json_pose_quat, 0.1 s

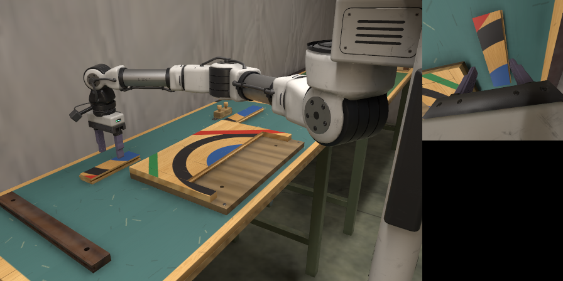R 903 -14 66, -1 0 -100, 100 1 -1, 72. Base. Camera 92 566 488, 55 -74 -39, -81 -59 -3
{"arm": {"position": [0.903, -0.014, 0.066], "rotation": [0.002, -0.705, -0.709, 0.003], "gripper": 0.072}, "base": [0.000, 0.000, 0.000]}

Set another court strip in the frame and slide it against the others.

{"arm": {"position": [0.914, -0.013, 0.065], "rotation": [-0.001, -0.704, -0.710, 0.000]}}
